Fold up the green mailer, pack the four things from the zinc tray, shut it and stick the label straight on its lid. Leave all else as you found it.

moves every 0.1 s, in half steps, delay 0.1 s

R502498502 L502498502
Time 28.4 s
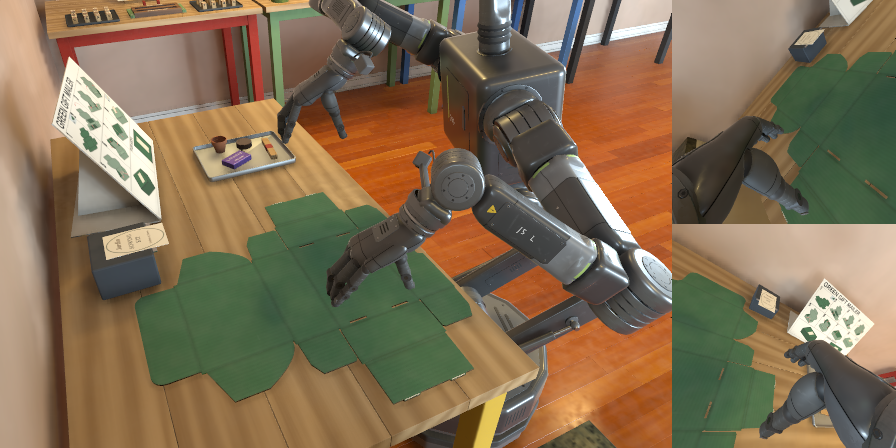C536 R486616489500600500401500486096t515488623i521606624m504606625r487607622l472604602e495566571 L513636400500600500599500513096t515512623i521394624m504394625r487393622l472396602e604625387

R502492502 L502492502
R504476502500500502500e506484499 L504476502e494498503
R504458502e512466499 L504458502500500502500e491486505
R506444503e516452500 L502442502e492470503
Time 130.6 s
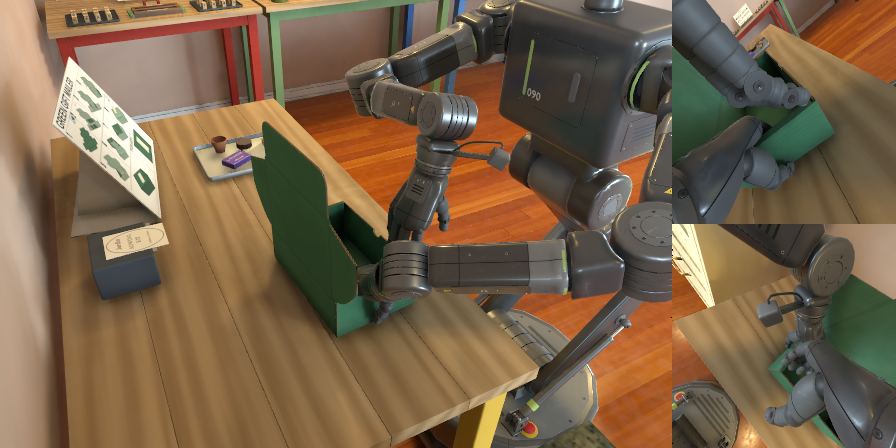C536 R539636428524593526436536432068t515505625i521588625m504588625r487588622l473588609e516597505 L516666413501600503548502412006t516463623i521442624m504442623r487440621l472441609e597599376

R500518504
R498520502
R498520502
R500520504
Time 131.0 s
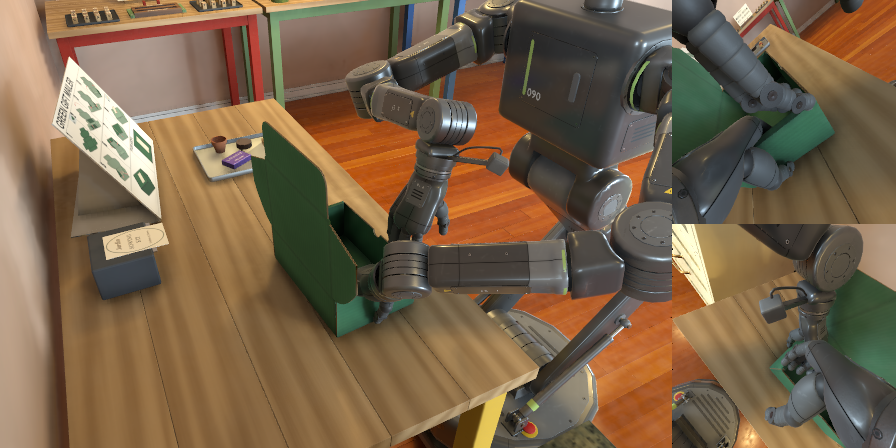C536 R539639428524593526436536432068t515505625i521588625m504588625r487588622l473588609e516599506 L516666413501600503548502412006t516463623i521442624m504442623r487440621l472441609e597599376

R499522506
R501524508
R503528510
R503532512m499503503
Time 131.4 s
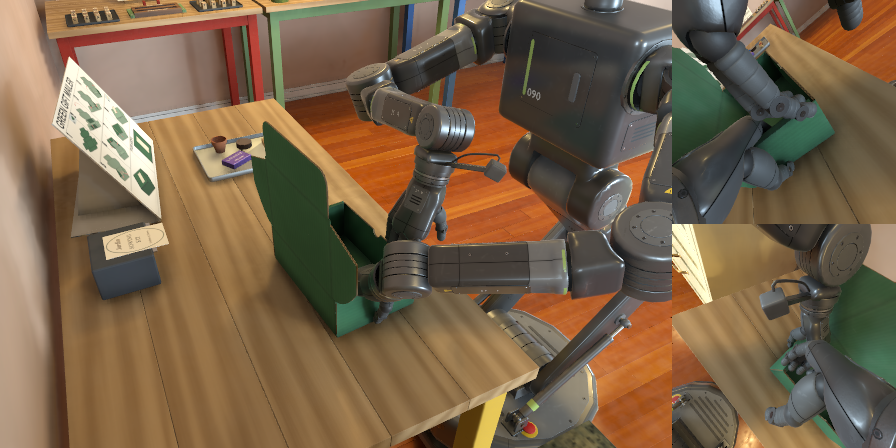C536 R539642428523594525435534432067t515505625i521588625m505586623r487588622l473588609e516600507 L516666413501600503548501413006t516463623i521442624m504442624r487440621l472441609e597599376

R505536513
R506542517m499504504
R506544519m499505505
R506544519m499506506
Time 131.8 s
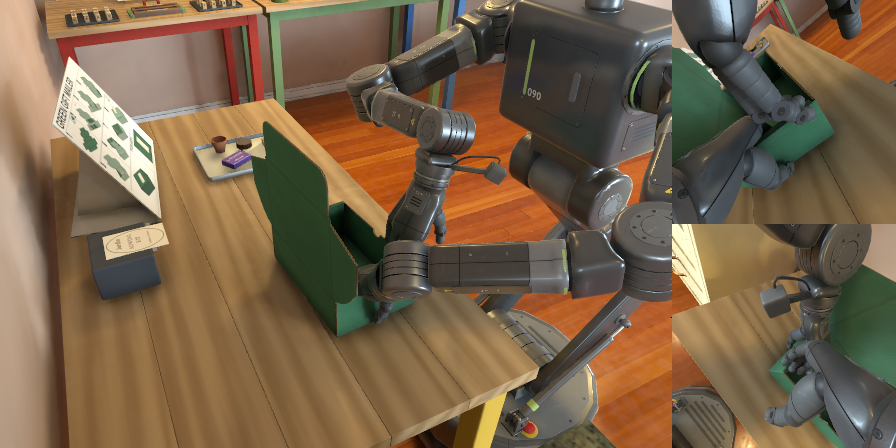C536 R538644428521595522435531431065t515505625i521588625m505583621r487588622l473588609e516601508 L516666413501600503548502413006t516462623i521442624m504442624r487440621l472441609e597599376

R508536517m498508507
R507518513m498509508
R507498509m498510508
R506480503m498510507
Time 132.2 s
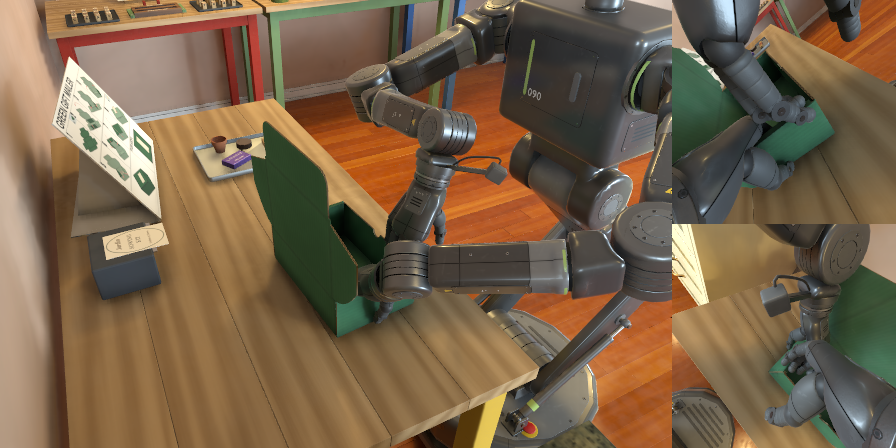C536 R538643428521595522435530430065t515505625i521588625m505583622r487588622l473588609e516601508 L516666413501600503548502413006t516462623i521442624m504442624r487440621l472441609e597599376

R499466506m498511504
R486452518
R471446537m501499498e476470531
R453458559496496500500m502495497e466480566
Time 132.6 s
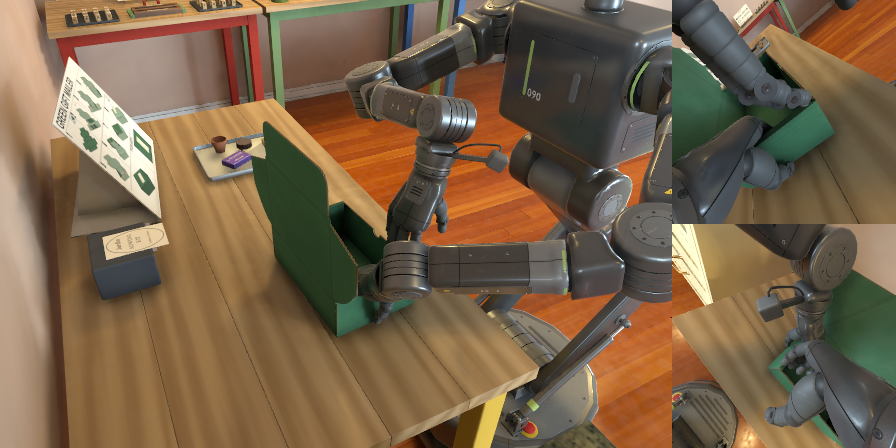C536 R538637430524594526436535432071t515505625i521588625m502595629r487588622l473588609e515598508 L516666413501600503548502412006t516463623i521442624m504442624r487440621l472441609e597599376

R435472571486492500500m502494497e464494596
R419492573476490501500
R409504568469488502500
R408512565467484504500
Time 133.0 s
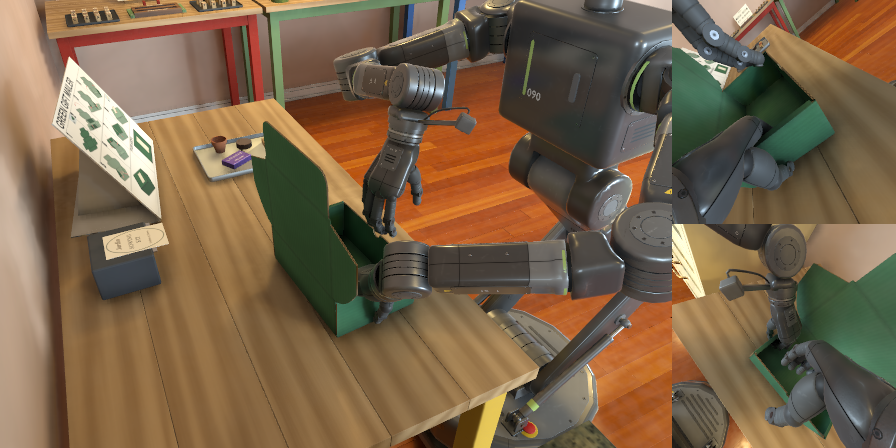C536 R526631442522596518439528426068t515505625i521588625m504589625r487588622l473588609e509597525 L516666413501600503548502412006t516463623i521442624m504442624r487440621l472441609e597599376

R406510563465484506500
R406512563465484504500
R417510556469486504500
R450506532
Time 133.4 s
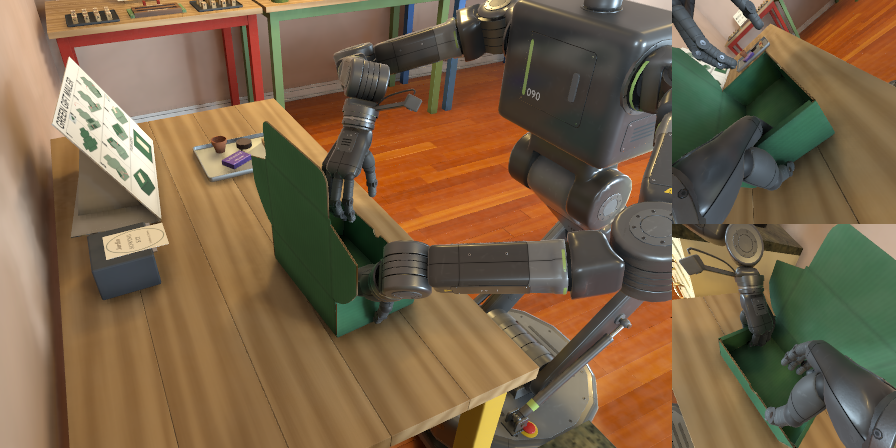C536 R507633454518598497447507416068t515505625i521588625m504588625r487588622l473588609e509602553 L516666413502600502548501413006t516463623i521442624m504442624r487440621l472441609e597599376

R481502510494498501500
hold
hold
hold
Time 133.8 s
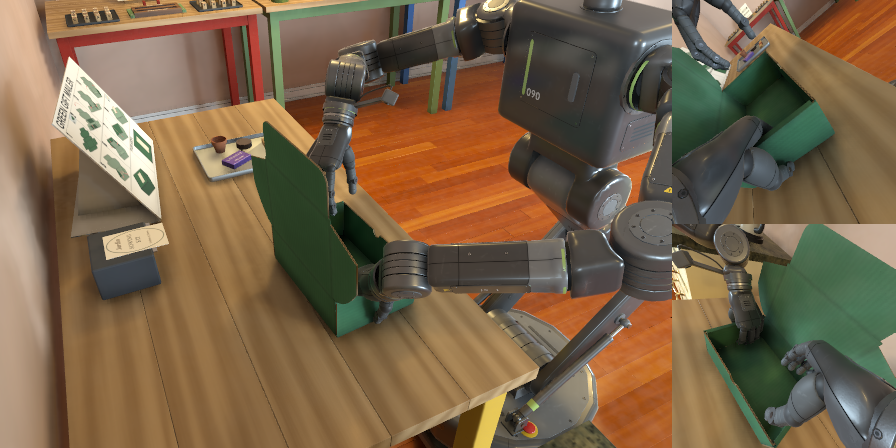C536 R501634458517598490450500414068t515505625i521588625m504588625r487588622l472588609e511603561 L516666414502600502548501413006t516463623i521442624m504442623r487440621l472441609e597599376

hold
R502500498
R502502496
hold
hold
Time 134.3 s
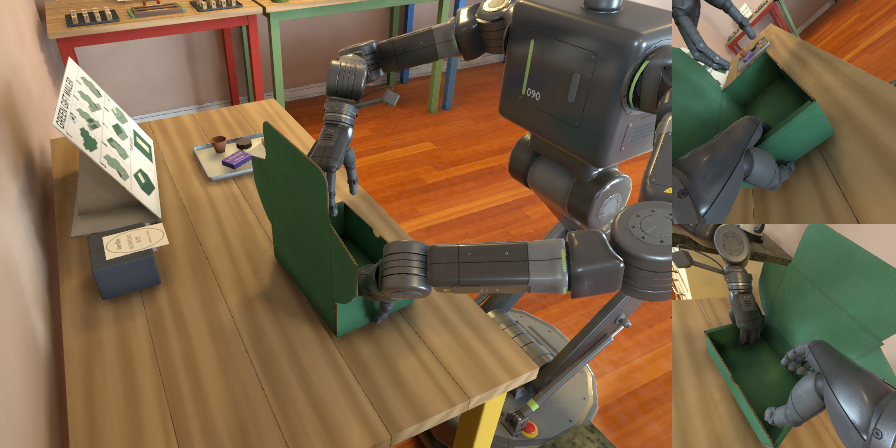C536 R501634458517598490450500414068t515505625i521588625m504588625r487588622l472588609e511603561 L516666414502600502548501413006t516463623i521442623m504442623r487440621l472441609e597599376

hold
R491494539502510500500t500503500i500497500m500497500r500498500 Lt500495499
R482488578504520500500t501506500i500496500m500498500e513478572 Lt500499500m500500501
R476486602504526502500t500501500i500498500 Lt500501500i500499500m500499500r500499500l500499500
R478486600504526502500t500505500i500496500m500498500 Lt500501500i500498500m500498500r500498500l500498500
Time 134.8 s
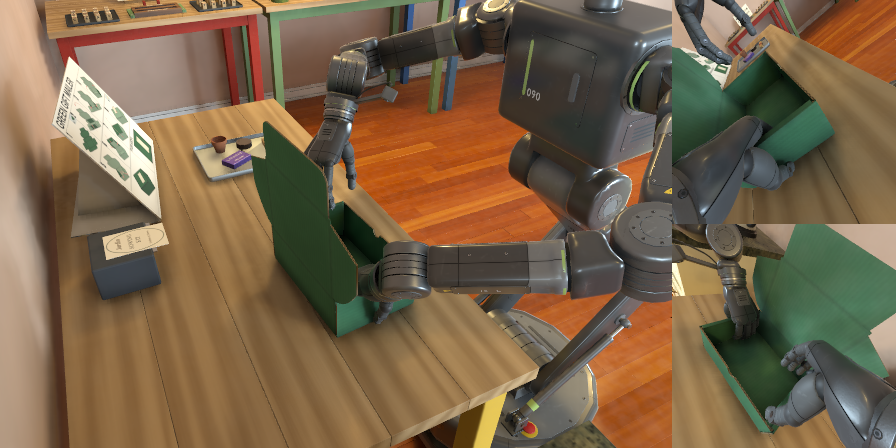C536 R499633465516598490444501417063t515508625i521586625m504587625r487587622l472588609e513602567 L516666414502600503548502412006t515464623i521442623m504442623r487440621l472441609e597599376

R478488598506526503500t500499500i500501500m500499500 Lt500501500i500496501m500496501r500497500l500497500
R478486596506524503500i500501500 L507516495t500499499i500498501m500498501r500499500l500499500
R478486598506526503500 L505492493t500503500i500493502m500493502r500496500l500496500
R478486598506526503500 L503464492498496498500t500513500i500484502m500486502r500490500l500490500
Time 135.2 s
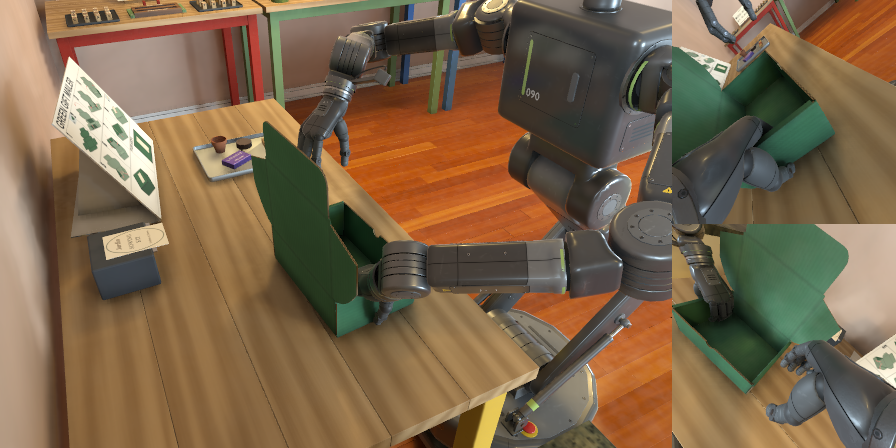C536 R495631486512599490430502429061t515509625i521585625m504585625r487586622l472588609e519596585 L516666414502600502548501413008t515465623i521442622m504442622r487437621l472439609e597599376

R478486596506526503500 L501426494498492500500t500516501i500478502m500481502r500489500l500489501e508456483
R480486598504524502500 L500400496498490502500t500505501i500494501m500496501r500498500l500495500e513442479
R482486603504524502500 L505396495500486502500t500504501i500497501m500497501r500497500l500494500e519444478
R483486595506524501500 L511408491502482502500t500507500i500497500m500496500r500493500l500490499e529454477
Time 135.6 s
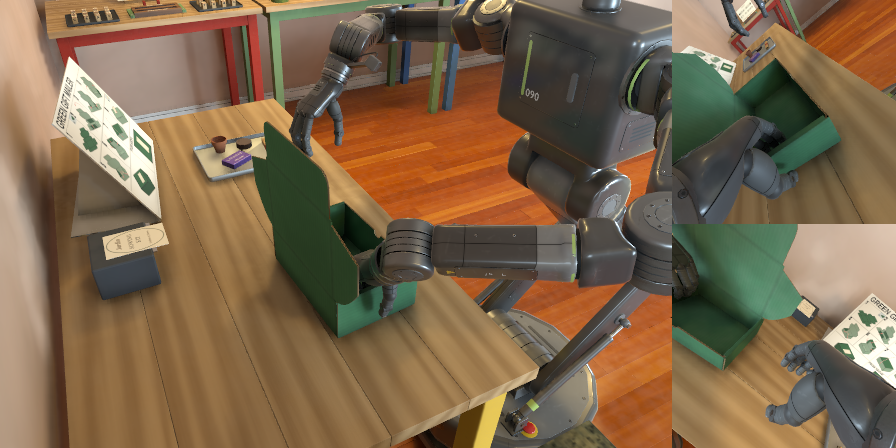C536 R490628505509599491418502443062t515509625i521586625m504585625r487586622l473588609e529588599 L516654412502600501552500415038t515478624i521423625m504426625r487428621l472429610e599592373

R489490557504516500500 L520430482503476506500t500514500i500488500m500487500r500486500l500484500
L529444475505470511500t500518500i500484500m500483500r500484501l501486500
R500500500 L536456472507464513500t500514500m500487500r500487500l501490499
L540460473507462513500r500492500
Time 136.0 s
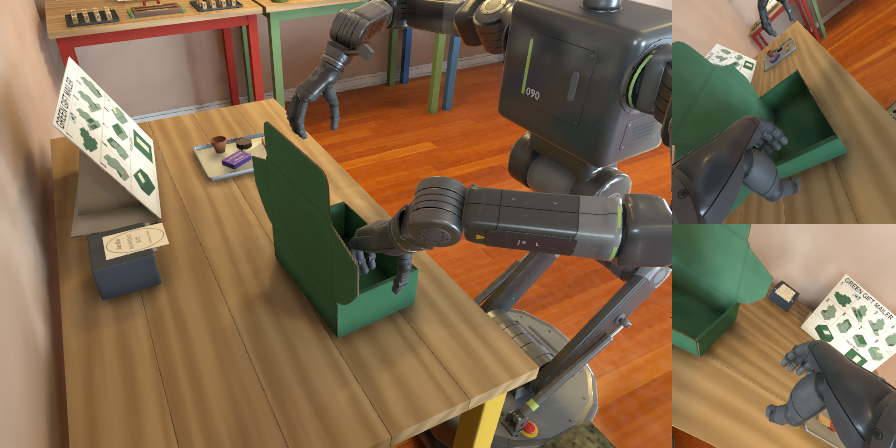C536 R487627519507599492412503453062t515508625i521586625m504585625r487586622l472588609e536582607 L519639409498600503565503424057t515489624i521415626m504417625r487417622l472414610e608584367

R502498500 L542464473507462513500m500497500l500497499
L542464473506462515500
L540462473506462515500
L540464473506462515500
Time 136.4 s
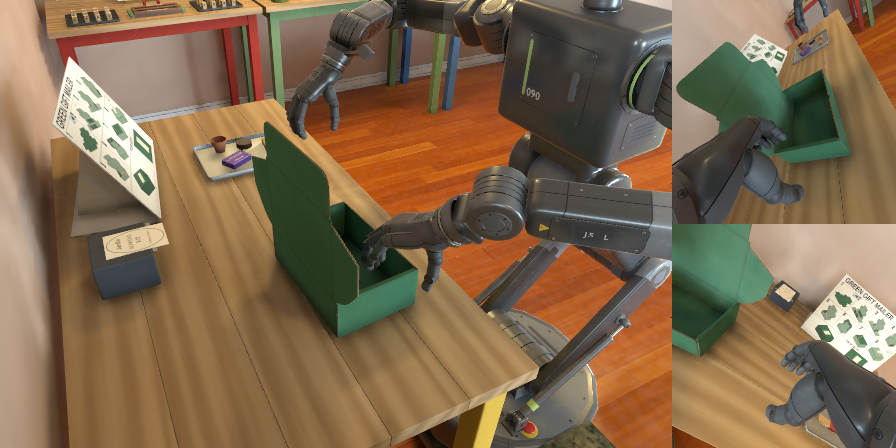C536 R487627518507599492412503452062t515508625i521586625m504585625r487586622l473588609e536582607 L526631404487599505582514445073t515497624i521409626m504409625r487409622l473410609e625581362

L540464473507462513500
L540464473507462513500l500499500
L540462473505462513500
L540464473504462515500
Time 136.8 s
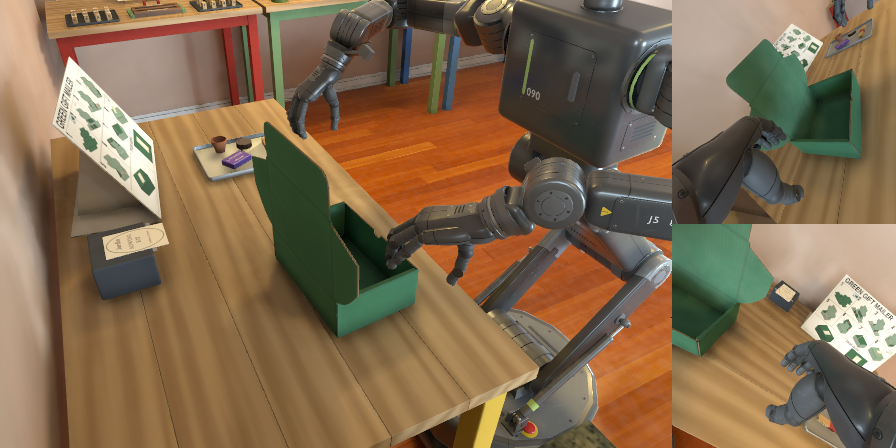C536 R487627518507599492412503452062t515508625i521586625m504585625r487586622l472588609e536582607 L534624398476597504592524469073t515497624i521409626m504409625r487409622l472408608e640579361

L537466474506462515500
L537466474507462513500
L537464474507462513500
L535466474507464513500
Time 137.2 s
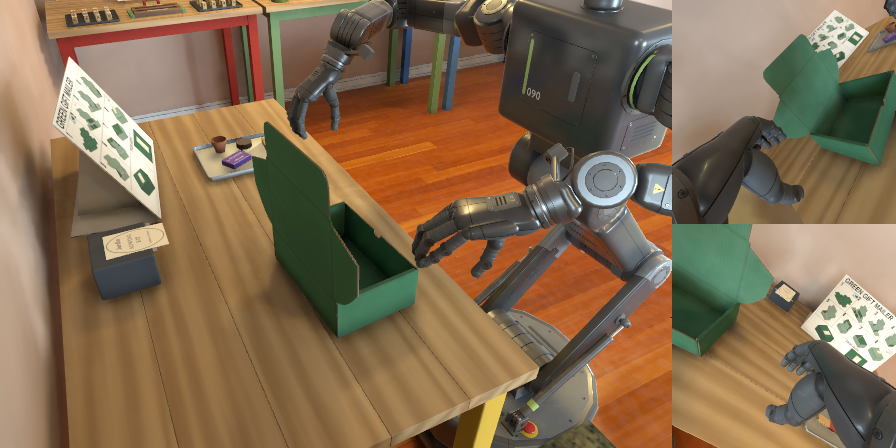C536 R487626518507599492412503452062t515508625i521586625m504585625r487586622l473588609e536582607 L541617393466594500594534495073t515497624i521409626m504409625r487409622l473408608e654578363

L522478483503476508500
hold
hold
hold
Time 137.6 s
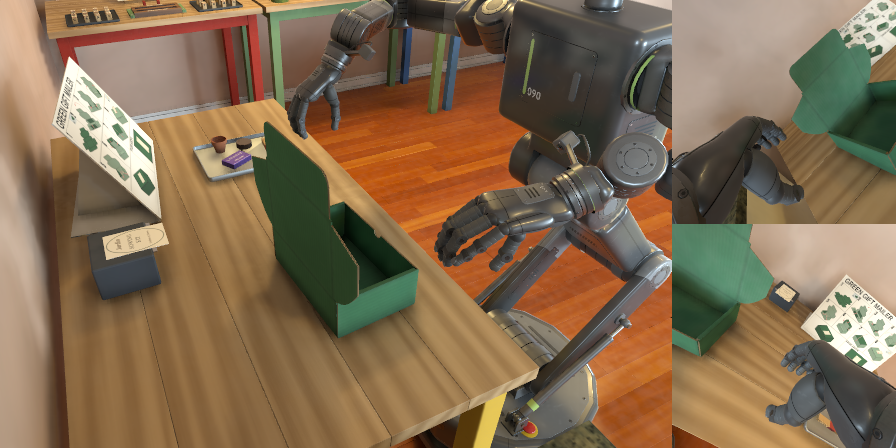C536 R487626519507599492412503452062t515508625i521586625m504585625r487586622l473588609e536582607 L546612389460592495591540512073t515497624i521409626m504409625r487409622l473408608e660577364

hold
hold
R500498500 L500500500
R498498502
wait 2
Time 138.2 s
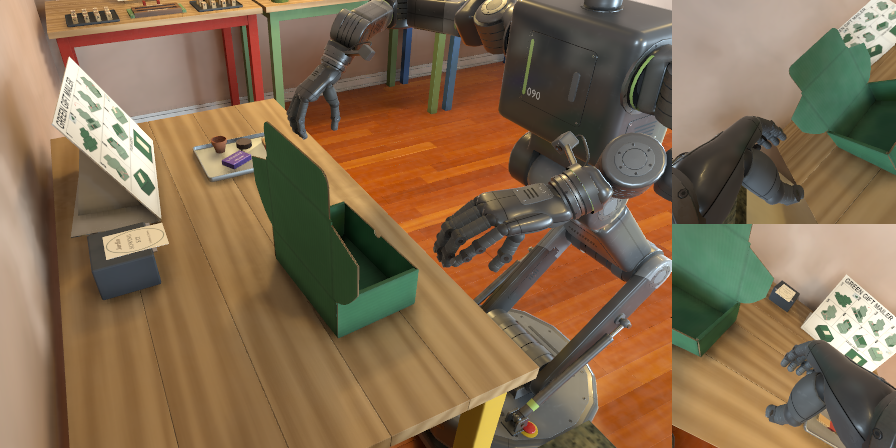C536 R487626519507599492412503452062t515508625i521586625m504585625r487586622l473588609e536582607 L546612389460592496591540512073t515497624i521409626m504409625r487409622l473408608e660577364

hold
B504497500
B514490499
L496500500 B526480498
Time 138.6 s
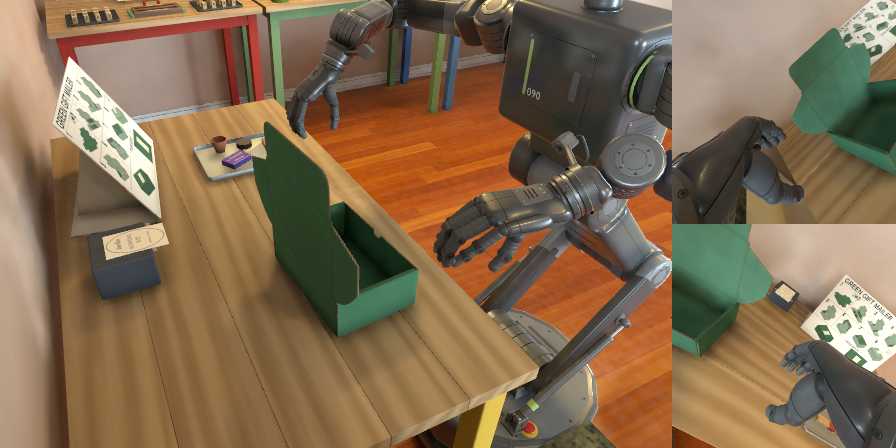C536 R487626519507599492412503452062t515508625i521586625m504585625r487586622l473588609e536582607 L545612389460592496591540512073t515497624i521409626m504409625r487409622l473408608e660577364

R490506501 B535473497
B536473498
B530478498
B516488499
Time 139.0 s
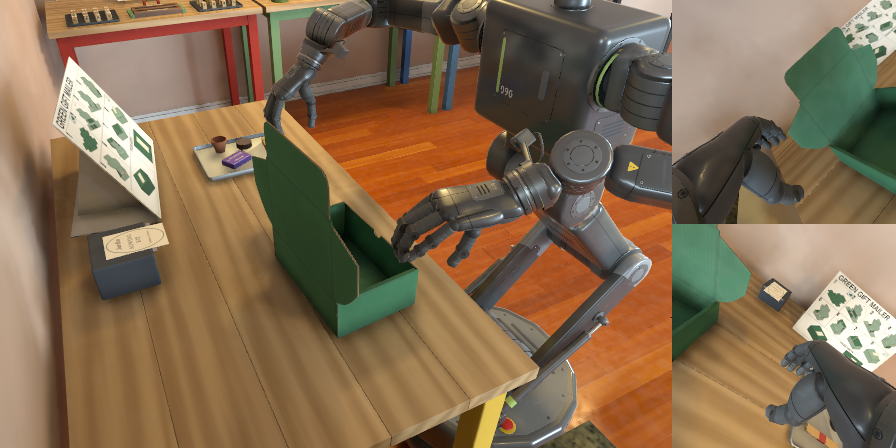C536 R470627522508599492412503453062t515508625i521586625m504585625r487586622l472588609e521582610 L528613392461592496591539511073t515497624i521409626m504409625r487409622l473408608e643577366

hold
hold
hold
hold
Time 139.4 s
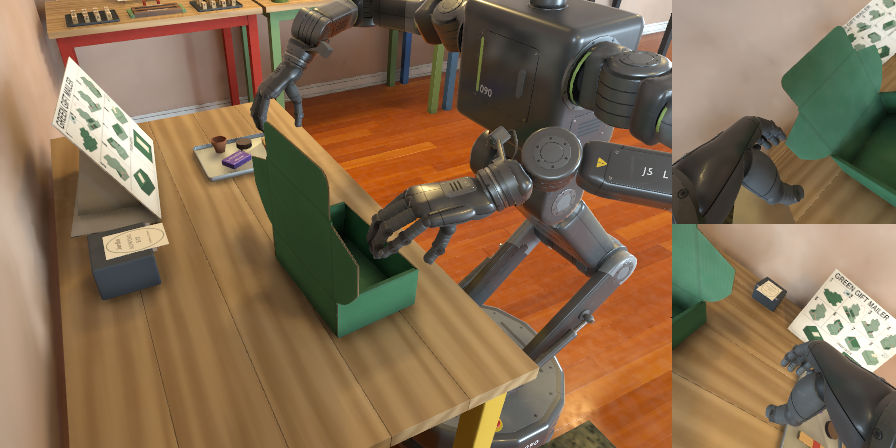C536 R467626523507599492412503453062t515508625i521586625m504585625r487586622l473588609e516582611 L525612393460592496591540511073t515497624i521409626m504409625r487409622l473408608e639577368

hold
hold
hold
hold
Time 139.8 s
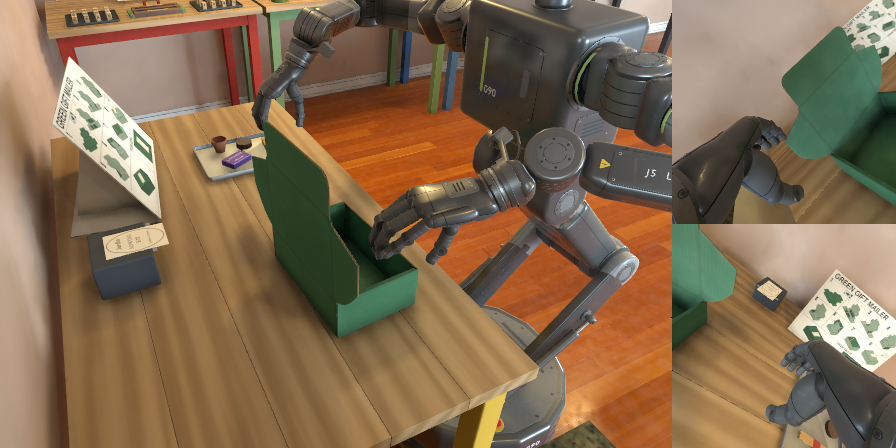C536 R466627523507599492412503453062t515508625i521586625m504585625r487586622l472588609e517582611 L524612393461592496591540511073t515497624i521409626m504409625r487409622l473408608e638577367

hold
hold
hold
Rt500496500i500505501m500502500r500496499l500499500
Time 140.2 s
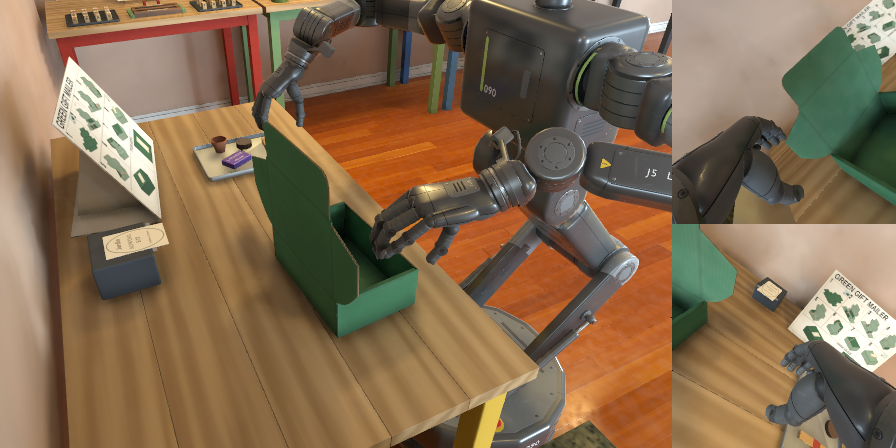C536 R467626523507599492412503453062t515508625i521586625m504585625r487586622l473588609e516582611 L524612393460592496591540511073t515497624i521409626m504409625r487409622l473408608e638577367

Rt500489500i501512501m500509500r500480492l502486501
Rt500483499i502514500m501516500r502459473l504465492
Rt500483498i502512499m502518500r503461455l507451467
Ri502509498r503476454l504466454
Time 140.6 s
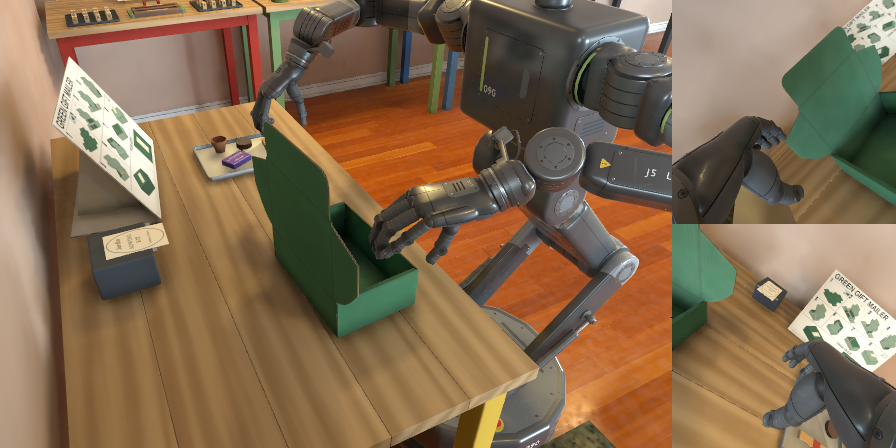C536 R466626523507599492412503453087t515496624i522599626m505597626r487555606l475563607e516582611 L524612393460592496591540511073t515497624i521409626m504409625r487409622l473408608e638577367

Rl502487460
Rr500499488l500500483
Rr500499497l500501494
Rl501500498
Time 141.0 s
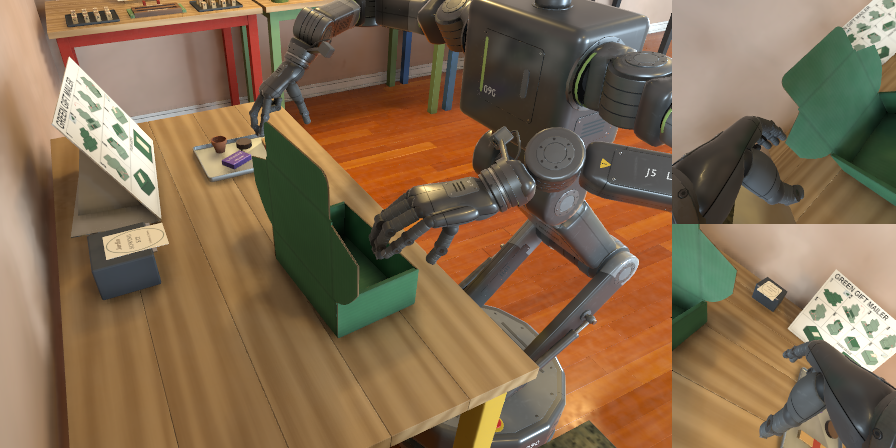C536 R466626523507599492412503453096t515488623i524604625m506606626r490540567l478538563e516582611 L524612393460592496591540511073t515497624i521409626m504409625r487409622l473408608e638577367

Rr500500499
R497502510t500509502i500497501m500497500l500500498
R485512542502502502500t500514502i500491501m500492500
R472524579504506502500t500516501i500489500m500489500
R466530599505506505500t500512500m500489500
